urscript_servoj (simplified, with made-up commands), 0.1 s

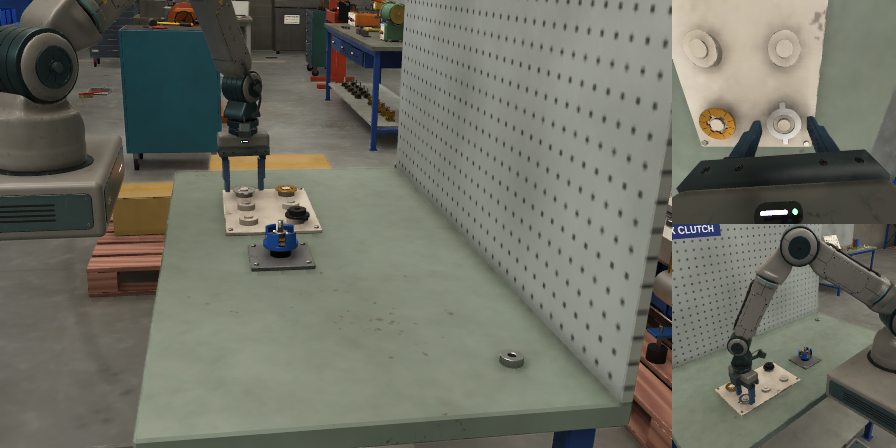R joints -47 52 -1 102 2 26 -50, 414 369 33, 0 0 -100, -100 -7 0, 64. Torso joints 561. Base. Camera 316 -1242 498, 18 93 -33, 98 -18 2
servoj([-0.8223, 0.8993, -0.0216, 1.7860, 0.0388, 0.4506, -0.8677])
rq_move(106)
set_torso([0.561])
set_base([0.000, 0.000, 0.0000])

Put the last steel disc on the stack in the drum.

servoj([-0.8216, 0.8992, -0.0216, 1.7876, 0.0386, 0.4493, -0.8681])
rq_move(198)
set_base([0.000, 0.000, 0.0001])
